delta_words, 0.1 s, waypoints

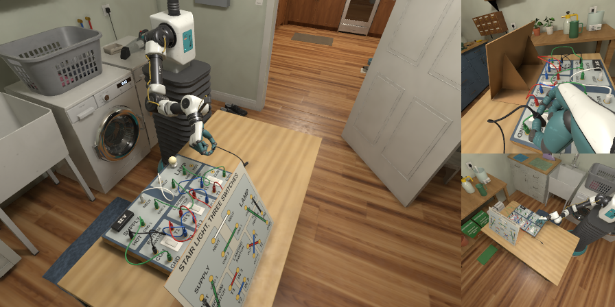R -51 684 753, 67 68 -30, -41 0 -91, 1, tips 18 35 106, 18 57 108, 7 45 62, -10 43 56, -22 42 51. Base. Camera 830, 2 67 74, 100 -3 0

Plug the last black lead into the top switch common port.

R left 2 down 40 near 8 tipaway 0 close 1t501508496i502491494m500499501r500501499l501499501 B501500500
